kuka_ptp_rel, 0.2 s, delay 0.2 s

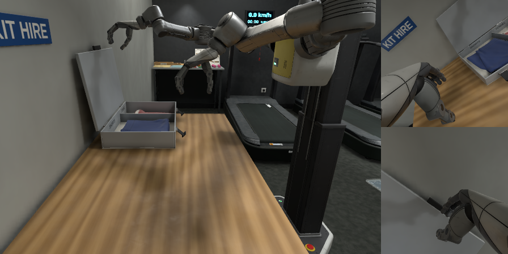R joints 80 41 -64 76 32 -58 64, 906 -156 439, 45 0 -89, 89 -1 45, 41, tips 14 22 134, 25 79 135, 7 79 135, -11 80 131. L joints 68 87 -72 142 51 -68 81, 546 285 304, 0 0 -100, -100 1 0, 81, tips 11 -3 134, 25 -100 135, 6 -100 135, -11 -100 132. Torso joints 788. Base. Camera 617 1154 479, -6 -94 -34, -100 6 2

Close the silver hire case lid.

R: PTP_REL {A1 0.56, A2 -1.62, A3 -0.18, A4 -3.92, A5 -1.11, A6 2.58, A7 -0.33}
R: GRIP(41.2)
L: PTP_REL {A1 -0.17, A2 -0.06, A3 -0.08, A4 0.08, A5 -0.32, A6 -0.01, A7 0.16}
L: GRIP(80.5)
SET_torso({t1 1.6})
